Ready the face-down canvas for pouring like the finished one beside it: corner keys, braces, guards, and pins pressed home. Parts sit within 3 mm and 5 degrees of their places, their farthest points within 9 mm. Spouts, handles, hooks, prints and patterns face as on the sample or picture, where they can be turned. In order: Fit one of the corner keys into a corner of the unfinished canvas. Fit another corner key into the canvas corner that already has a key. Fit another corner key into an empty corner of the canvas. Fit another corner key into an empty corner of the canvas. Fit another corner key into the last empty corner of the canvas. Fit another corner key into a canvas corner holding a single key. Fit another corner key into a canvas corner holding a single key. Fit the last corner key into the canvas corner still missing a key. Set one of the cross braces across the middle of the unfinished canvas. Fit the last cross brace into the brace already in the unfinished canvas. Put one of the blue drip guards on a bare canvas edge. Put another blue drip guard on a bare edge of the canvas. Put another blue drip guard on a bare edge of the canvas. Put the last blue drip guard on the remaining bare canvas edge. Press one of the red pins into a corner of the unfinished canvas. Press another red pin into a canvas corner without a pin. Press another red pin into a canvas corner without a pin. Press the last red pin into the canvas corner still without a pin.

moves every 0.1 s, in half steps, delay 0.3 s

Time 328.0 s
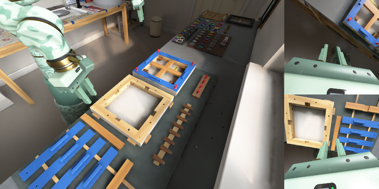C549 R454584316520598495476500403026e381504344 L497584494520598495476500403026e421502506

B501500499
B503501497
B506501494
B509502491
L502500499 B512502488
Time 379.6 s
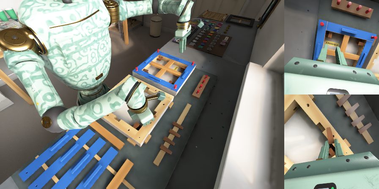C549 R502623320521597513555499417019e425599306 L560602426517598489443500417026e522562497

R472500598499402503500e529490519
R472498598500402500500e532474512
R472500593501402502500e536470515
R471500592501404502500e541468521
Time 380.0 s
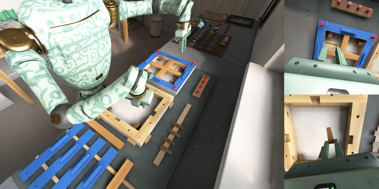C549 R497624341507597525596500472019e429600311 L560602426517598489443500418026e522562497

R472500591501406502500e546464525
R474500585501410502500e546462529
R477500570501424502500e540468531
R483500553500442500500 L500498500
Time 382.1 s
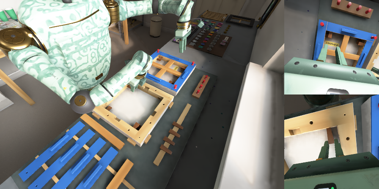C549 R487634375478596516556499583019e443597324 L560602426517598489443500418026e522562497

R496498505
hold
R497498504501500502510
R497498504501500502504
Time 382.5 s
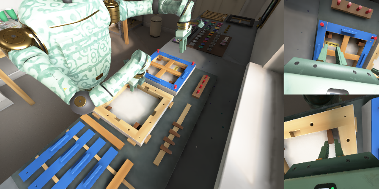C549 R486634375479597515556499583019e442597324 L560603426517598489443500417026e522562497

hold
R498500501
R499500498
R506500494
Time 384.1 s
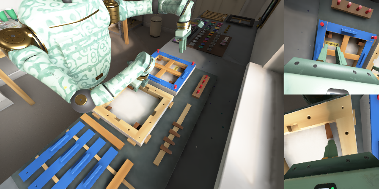C549 R489634373478596517558499581000e444596324 L560602426517598489443500418026e522562497

R485498510
R483498514
R477498520
R470500524
R467500527
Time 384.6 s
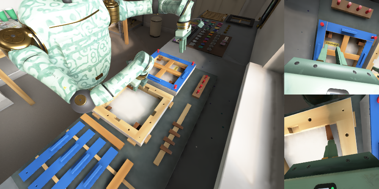C549 R488634374478596516558500581000e443596324 L560602426517598489443500418026e522562497

hold
hold
R484500516
hold
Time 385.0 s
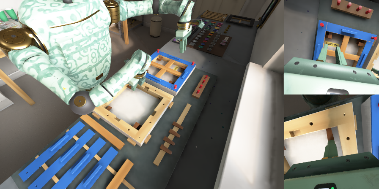C549 R486634375480597515559500581000e443596323 L561603425517598489443500418026e522562497

hold
R493500508
R500500500
R504486495
R507470492501502502500
R509458484501512502500
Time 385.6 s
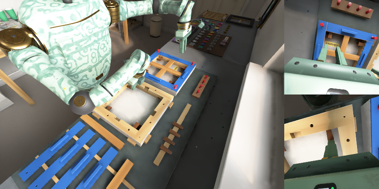C549 R485634376479597515558500581000e443596323 L560603425517598489443500418026e522562497

R512456475500528500526
R519466455500552500500e485482465
R527482437500576500500
R532494425500590500500
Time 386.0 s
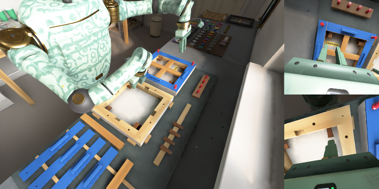C549 R487629374478596517561500579000e444591321 L560602426517598489443500417026e522562497

R534496422499594498500
R535498419499594498500
R537500418499594498500e464500467
R536500416499594498500e467500473
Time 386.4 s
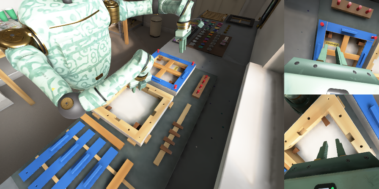C549 R492624362488596525591500541026e439588313 L560602426517598489443500418026e522563497

R534500417499594498500e472496474
R533498415499596498500e478490476
R535498414499596498500e483488482
R534498413500596500500
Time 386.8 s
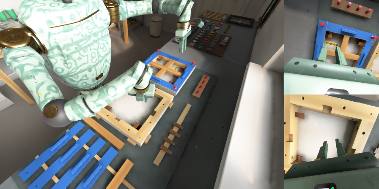C549 R500624345506597525597501475026e432588305 L560602426517598489443500417026e522562497

R531498412500594500500
R531498412498594501500
R532498414497596499500
R530498415499596498500
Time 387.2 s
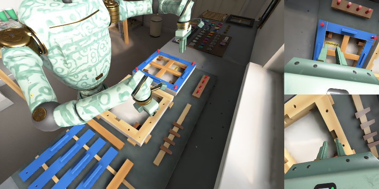C549 R507624327520597515558501419026e428585301 L560602426517598489443500417026e522562497

R527500417499592498500
R524508420500584500500
R521518434500572500500
R513524458500548500500
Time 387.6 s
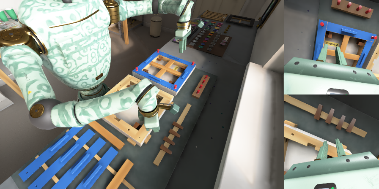C549 R514624308524597499493500400026e430581301 L560602426517598489443500417026e522562497

R505526481499524498500
R502518495499508498500
hold
hold
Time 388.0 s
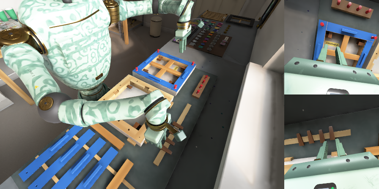C549 R518628294519597488445501416026e435578305 L560602426517598489443500417026e522562497

hold
hold
R498512501
R499522503
R499526503
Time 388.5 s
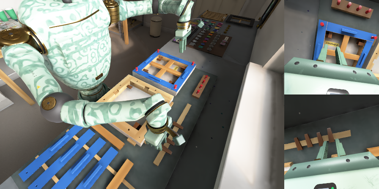C549 R518630294520597487442501418026e436579306 L560602426517598489443500418026e522562497

R499520503499502498500
R498512501
R498502501500500500474
hold
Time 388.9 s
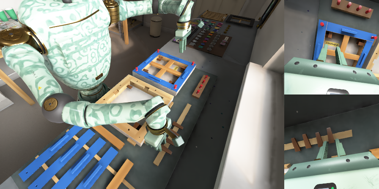C549 R518634294519597487442500418026e436581306 L560602426517598489443500417026e522562497

R500498500
hold
R500496500
R498484501
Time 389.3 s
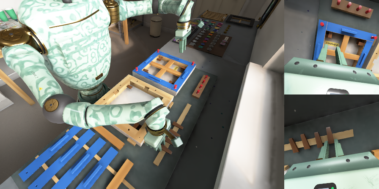C549 R518636294520597487442501419019e435582306 L560602426517598489443500417026e522562497

R498470505500498500500
R498452517500486500500
R497444536500470500500
R495454562500446500500
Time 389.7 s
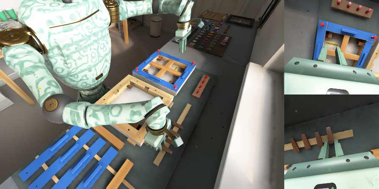C549 R518634294520597487442501419019e435582306 L560602426517598489443500417026e522562497

R493474586500426500500
R492492601500414500500
R491498608501410502500
R491500612501408502500
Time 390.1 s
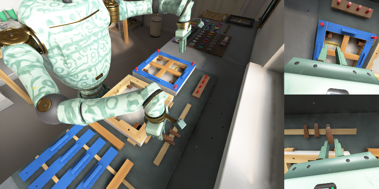C549 R518624304523597492467501406019e434579304 L560602426517598489443500417026e522562497

R490500611503408501500
R487502605503410501500
R487500596501418502500
R491498578500434500500
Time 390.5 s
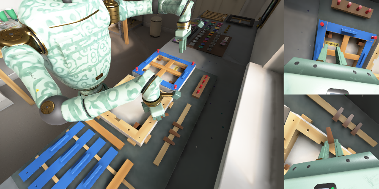C549 R516623326524597508531501405019e434582305 L560602426517598489443500417026e522562497

R493500558500450500500
R495504532503470501500
R497508515503486501500
hold
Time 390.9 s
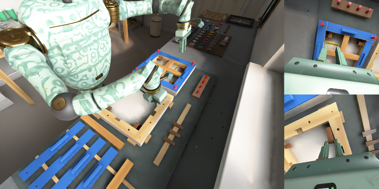C549 R514623344516597520575501434019e438584310 L560602426517598489443500418026e522562497

R498502501
hold
hold
R500512500
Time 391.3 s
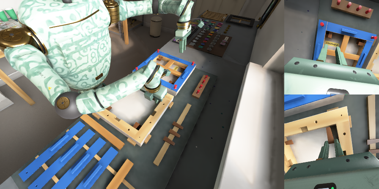C549 R514625347513596523582502442019e440586312 L560602426517598489443500418026e522562497

R500526500499500498500
R498540501
R499546503
R501534506
R507516512
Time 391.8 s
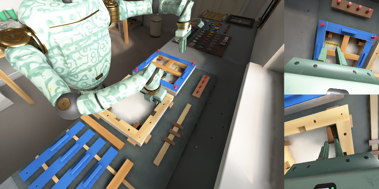C549 R514628347514596523582502442019e439587313 L560602426517598489443500417026e522562497

R508502514
R508500514
R509498516
R508496518
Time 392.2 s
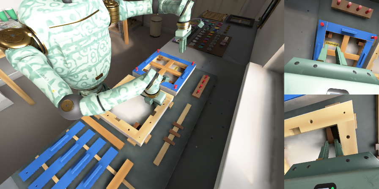C549 R515635349514596523582502442019e439591314 L560602426517598489443500417026e522562497

R505496513
R501498506
hold
R501498506502498499510
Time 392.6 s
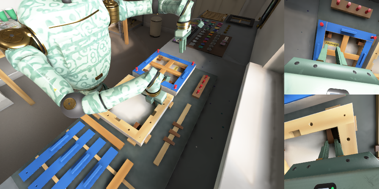C549 R515635350513597521581501442019e440591316 L560602425517598489443501418026e522562497

R501498506502498499504
hold
hold
R499498498
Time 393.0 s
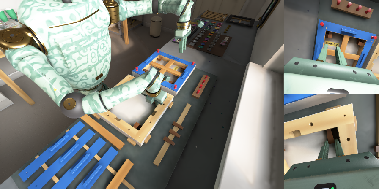C549 R515635350513597522582502443028e440591316 L560602426517598489444500417026e522562497

R493498492
R488498486
R486498483
R488498482500502500500
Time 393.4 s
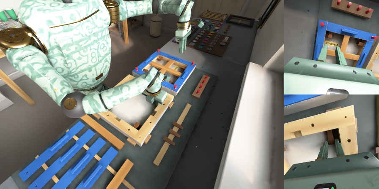C549 R516635350514596523582502443023e440591316 L560602426517598489444500417026e522562497

R491498489
hold
hold
R500500500500500500477
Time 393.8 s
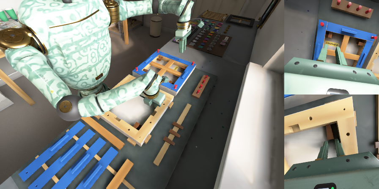C549 R513634347514596522581501442023e438591313 L560602426517598489443500418026e522562497

hold
hold
hold
hold
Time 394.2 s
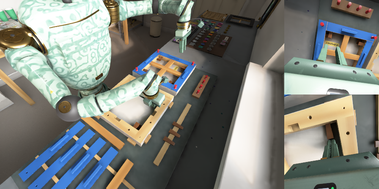C549 R513635346514596522581502442000e438591313 L560602426517598489443500417026e522562497

R502498508
R506498515
R510496522
R513496527
R517496534
R519496538
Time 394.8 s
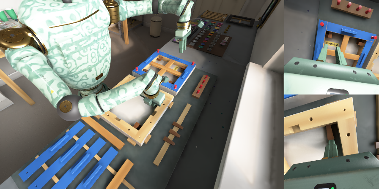C549 R514635347514596522581502442000e438591314 L560602426517598489443500418026e522562497

hold
R510496526
hold
hold
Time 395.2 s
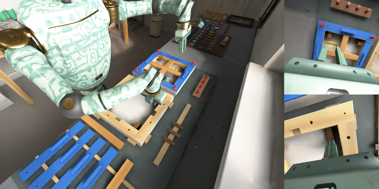C549 R515635349513597520581501441000e441590316 L560602425517598489443501418026e522562497

R503498510
R496496497
R494482494
R496464489502502499526
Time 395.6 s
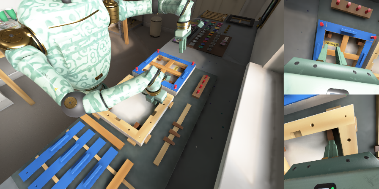C549 R516634350513597520581501442000e441590317 L560602425517598489443501418026e522562497

R501452477501516497500
R506454462499536498500
R511470437500564500500
R516486413500586500500
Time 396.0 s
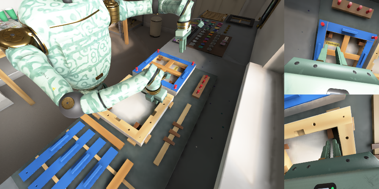C549 R515629349514597522581501441024e440589315 L560602426517598489444500417026e522562497

R520498400500598500500
R520498395500600500500
R517498395500602500500
R516498397499600498500
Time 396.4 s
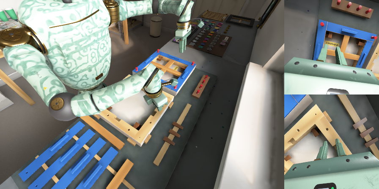C549 R518624334522597512543501410026e438583309 L560602426517598489443500417026e522562497

R512504406499592498500
R511512421500580500500
R508524448500554500500
R504528475497526499500
